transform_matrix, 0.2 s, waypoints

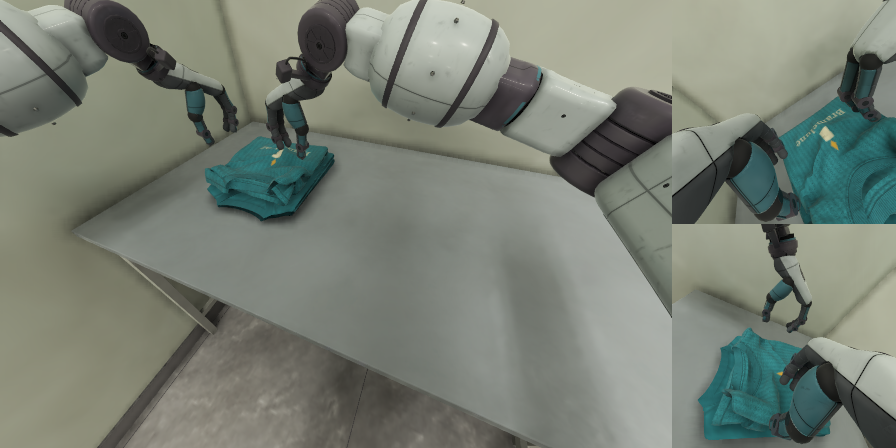R 778 134 960, 0 2 -100, 66 75 1, 50, tips 21 23 153, 30 93 155, 5 93 154. L 848 340 964, 2 -1 -100, -94 34 -2, 60, tips 21 -18 153, 30 -98 155, 6 -98 155. Base. Head 2 46. Camera 260 3 1223, 70 3 -72, 4 -100 0
right matrix: -0.754 0.657 0.002 0.778 0.656 0.754 0.016 0.134 0.009 0.013 -1.000 0.960; gripper: 0.050; thumb: 0.021 0.023 0.153; index: 0.030 0.093 0.155; middle: 0.005 0.093 0.154
left matrix: -0.337 -0.941 0.022 0.848 -0.942 0.337 -0.008 0.340 0.000 -0.024 -1.000 0.964; gripper: 0.060; thumb: 0.021 -0.018 0.153; index: 0.030 -0.098 0.155; middle: 0.006 -0.098 0.155
base: 0.000 0.000 0.000
head: 0.039 0.800

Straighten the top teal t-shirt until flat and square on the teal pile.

right matrix: -0.725 0.689 0.003 0.790 0.689 0.725 0.007 0.129 0.003 0.007 -1.000 0.966; gripper: 0.052; thumb: 0.022 0.023 0.153; index: 0.030 0.094 0.155; middle: 0.006 0.094 0.154
left matrix: -0.337 -0.941 0.013 0.859 -0.942 0.337 0.000 0.334 -0.004 -0.012 -1.000 0.970; thumb: 0.021 -0.017 0.153
